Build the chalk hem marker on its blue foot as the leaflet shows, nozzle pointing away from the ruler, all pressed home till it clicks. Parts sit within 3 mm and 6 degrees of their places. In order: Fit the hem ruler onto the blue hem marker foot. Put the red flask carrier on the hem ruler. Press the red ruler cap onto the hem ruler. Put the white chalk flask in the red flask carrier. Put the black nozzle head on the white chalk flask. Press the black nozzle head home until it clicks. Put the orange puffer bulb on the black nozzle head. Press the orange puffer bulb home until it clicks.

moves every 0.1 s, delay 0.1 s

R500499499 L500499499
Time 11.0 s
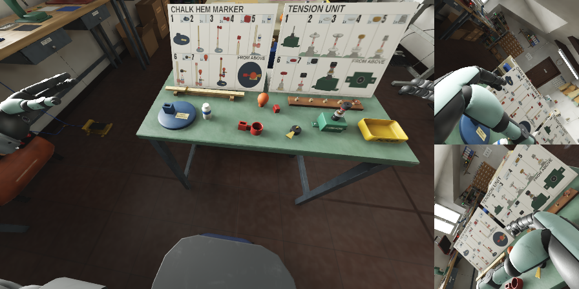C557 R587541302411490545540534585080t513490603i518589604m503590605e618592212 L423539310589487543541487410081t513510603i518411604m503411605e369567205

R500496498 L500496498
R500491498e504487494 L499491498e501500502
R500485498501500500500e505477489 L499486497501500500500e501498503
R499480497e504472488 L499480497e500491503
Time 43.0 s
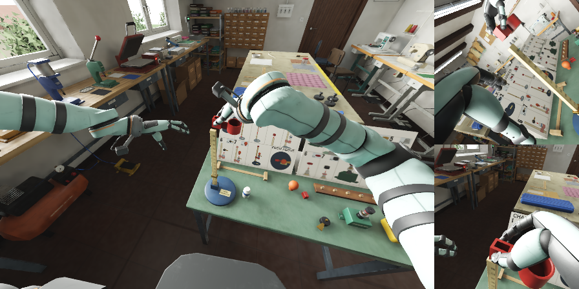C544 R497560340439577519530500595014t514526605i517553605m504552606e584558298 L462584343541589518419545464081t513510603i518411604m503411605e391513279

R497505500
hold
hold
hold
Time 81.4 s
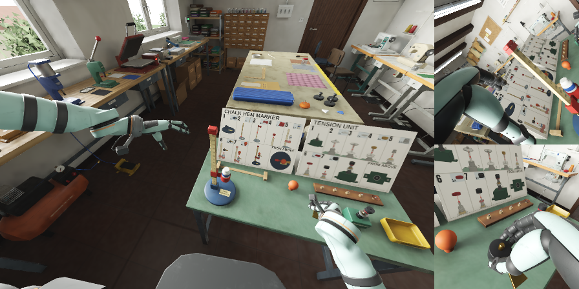C544 R591637310488583554597500523029t514518605i519560605m504559605e590620210 L462584344541589518418545464081t513510603i518411604m503411605e391514280

R475485509500481501500e516493509
R474485509501482501500e516493511
R474485509501482501500
R474485510501481501500
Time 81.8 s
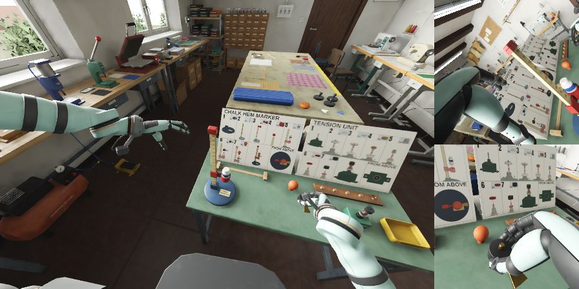C544 R579631313473583548587500549029t514518605i519560605m504559605e596618214 L462584344541589519418545464081t513510603i518411604m503411605e391514280

R474485510501481500500
R473486510500482500500
R473487510500482501500
R473486510501481501500e513490524
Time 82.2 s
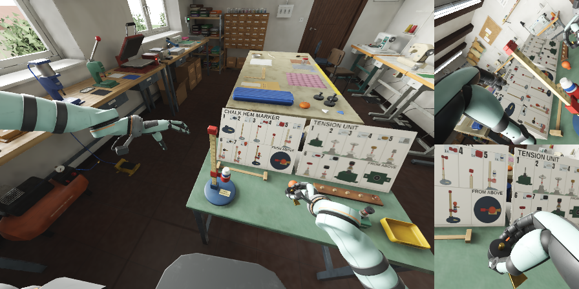C544 R566625318460583539570499571029t514518605i519560605m504559605e601615222 L462584344541589519418545464081t513510603i518411604m503411605e391514280

R471486510501481501500e512490526
R471487511500482501500
R471487512500482501500
R471487512501481501500
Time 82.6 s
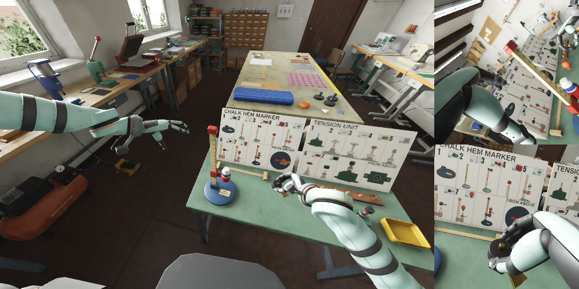C544 R553619322451583527547499588029t514518605i519560605m504559605e605611233 L462583344541589519418545464081t513510603i518411604m503411605e391513280

R470487511501481501500
R469488511500482500500
R469487512500482500500
R469487512501482501500
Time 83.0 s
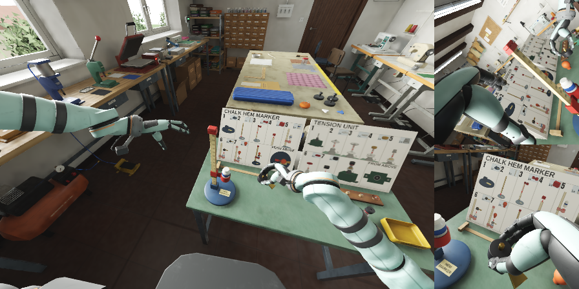C544 R540615327445583512521499598029t514518605i519560605m504559605e605608247 L462583344541589519418545464081t513510603i518411604m503411605e391513280

R469487512501482501500
R469488512500482501500
R468489513500482501500
R466491513501484501500
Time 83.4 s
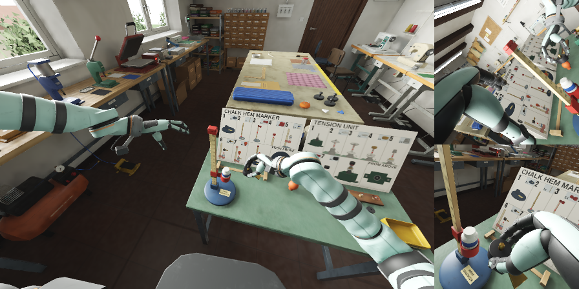C544 R526610331443582497493499600029t514518605i519560605m504559605e602603261 L462583344541589519418545464081t513510603i518411604m503411605e391513279

R467496512501488501500
R470501510500492500500
R478505507500495500500
R487507503
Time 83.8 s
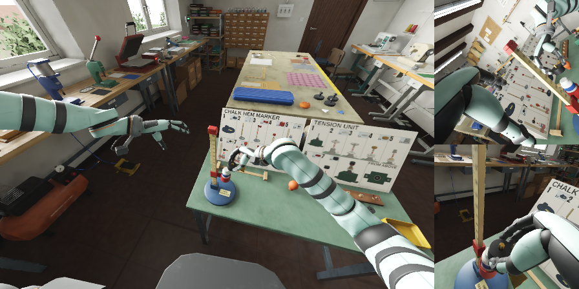C544 R511609336445582486473498596029t514518605i519560605m504559605e593600272 L462583343541589518418545464081t513510603i518411604m503411605e391513279

R495504501
hold
hold
hold
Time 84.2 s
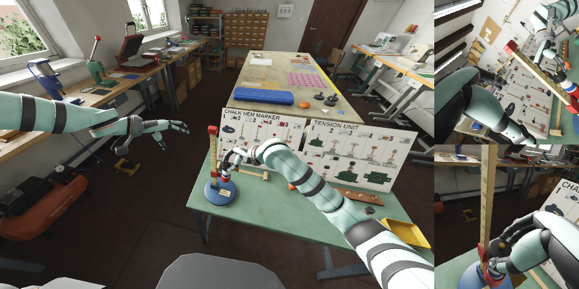C544 R508611337445582485472498596029t514518605i519560605m504559605e590601274 L462583343541589519419545464081t513510603i518411604m503411605e391513279

R501499499501501497500
R501500499502502494500
R500502499502502494500
R500503499502501496500
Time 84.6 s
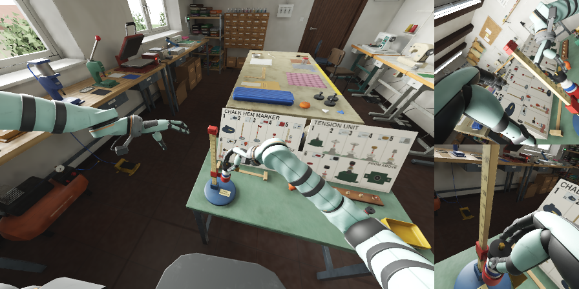C544 R508612338449585487473498596029t514518605i519560605m504559605e590600274 L462583344541589518419545464081t513510603i518411604m503411605e391513279

R501505499501500497500
R501506499500500499500
R500503499
hold
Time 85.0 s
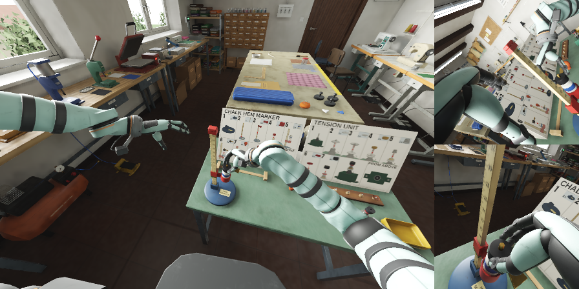C544 R508615338452587489474498597029t514518605i519560605m504559605e589601274 L462583344541589519419545464081t513510603i518411604m503411605e391513279

R501499499
hold
hold
hold
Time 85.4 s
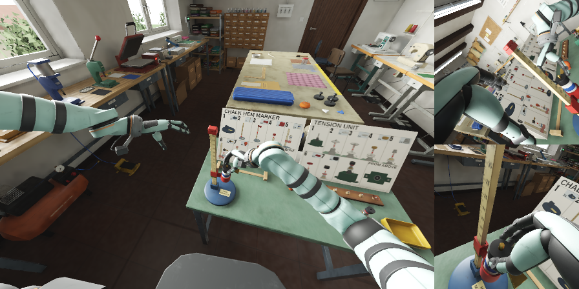C544 R508615338452587489474498597029t514518605i519560605m504559605e589601274 L462583344541589518419545464081t513510603i518411604m503411605e391513279

hold
hold
R501498498
hold
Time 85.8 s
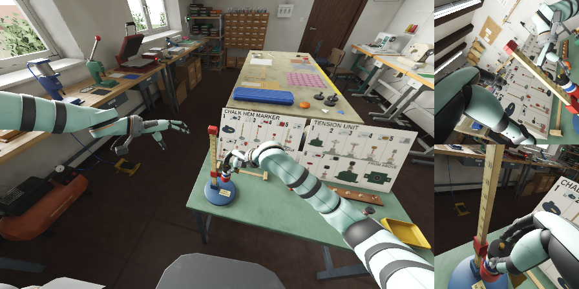C544 R508615338452587489474498597029t514518605i519560605m504559605e589601274 L462583344541589518419545464081t513510603i518411604m503411605e391513279

hold
R501500499t500503499i499500500
R501501499t500501500i499500500m500499500
Rt500499500i500501500m500501500
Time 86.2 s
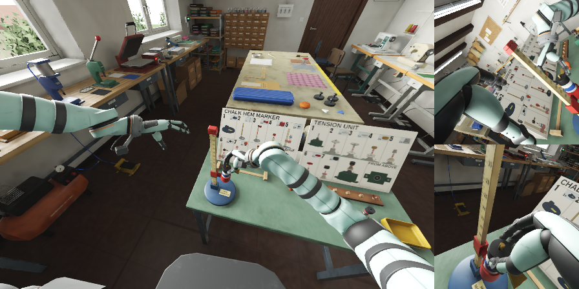C544 R508615338452587489474498597029t514518605i518560605m504559605e589601274 L462583344541589518419545464081t513510603i518411604m503411605e391513279

R500498499t500499500i501501500m500502500
R500492499501499497500t500498500i501502500m500503500
R500486498502498494500t500497500i500503500m500503500
R499486497503498492500t500496500i500504500m500505500
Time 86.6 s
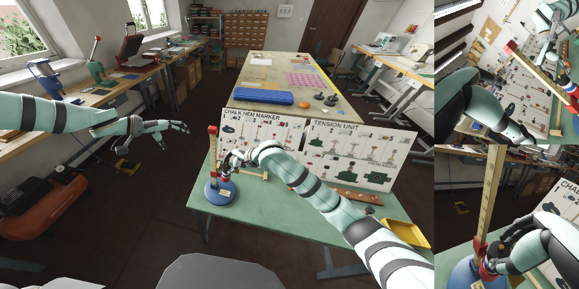C544 R508614338455589489473498596033t513516605i519562605m503561606e589600275 L462583344541589519419545464081t513510603i518411604m503411605e391513279

R498490497504497491500i499503500e495492510
R498493498503497492500t499499500
R499495498502498494500
R500497498
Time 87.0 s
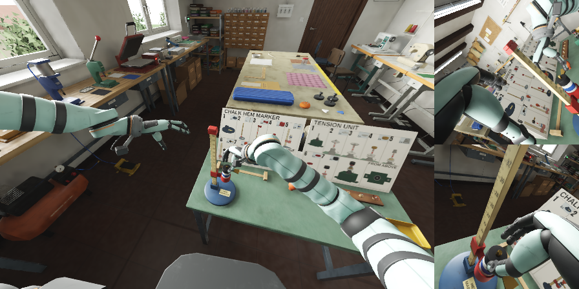C544 R508611337467594492469497595040t513513605i518565605m503565606e588596279 L462583344541589519419545464081t513510603i518411604m503411605e391513279

hold
hold
R501499499501499498500t500504500i500498501m500497500
R501499499502498496500t500510500i500492501m500491500
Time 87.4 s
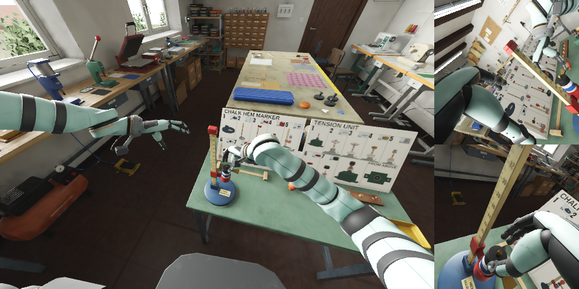C544 R508610337468595492468497595039t513513605i518565605m503566606e588595280 L462583344541589518419545464081t513510603i518411604m503411605e391513279

R500500498503498494500t500513500i500488500m500487500
R500500498504497492500t500507500i500492500m500493500
R500500499504497492500t501513496i500491497m500495498
R500500499504497492500t500501500i500497500m500497500
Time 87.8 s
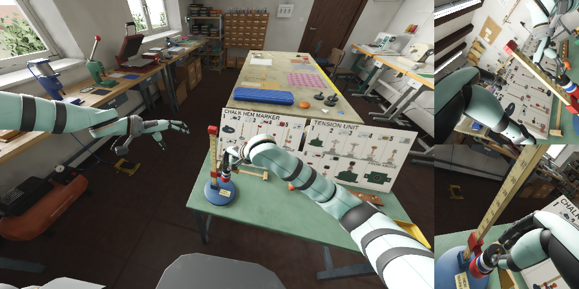C544 R508611337478598496464496593018t513524605i518555606m503555606e587594282 L462583344541589518419545464081t513510603i518411604m503411605e391513279

R500500498503498493500t500505499i500495499m500497499
R500499498502498495500t502518493i499487495m500493497
R501499499502498496500t500499500i500499500m500498500
R501500499t500505498i500497499m500498499
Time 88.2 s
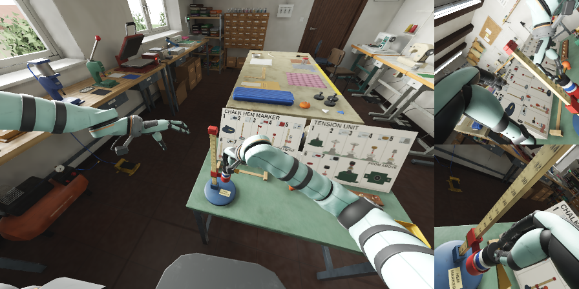C544 R508611337488599500461495592000t514535602i517545603m503550603e586592283 L462583343541589518419545464081t513510603i518411604m503411605e391513279

R501502499501500499500t500501500i500499500m500499501
R501503499t500501500i500499500m500499500
R500504499t500499501m500500501
R500506499t500499501
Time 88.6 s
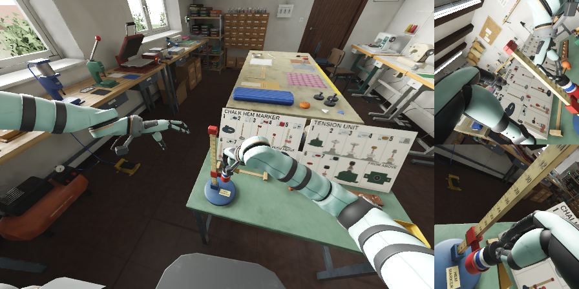C544 R508612337490599501460495592001t513534602i518547604m503549604e586592284 L462583344541589519419545464081t513510603i518411604m503411605e391513280

R501506499t500501500i500499500
R501507499t500503500i500498500
R501509500t500501500i500499500
R501510500t500499500i500500501
